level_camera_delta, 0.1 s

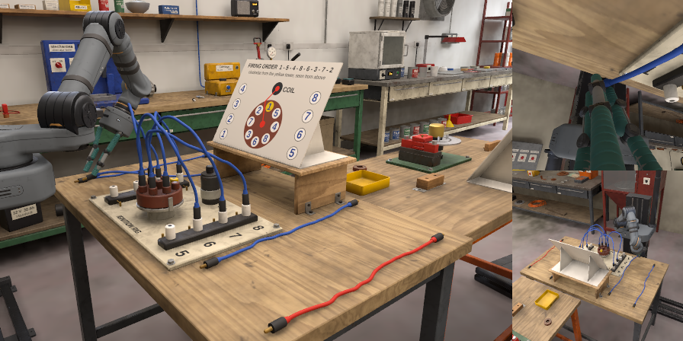R -504 368 1242, -42 81 -41, 85 51 14, 19. Base. Camera 446, 0 29 96, 100 1 0

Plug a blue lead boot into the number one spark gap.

R493492486490515474481 B500500500
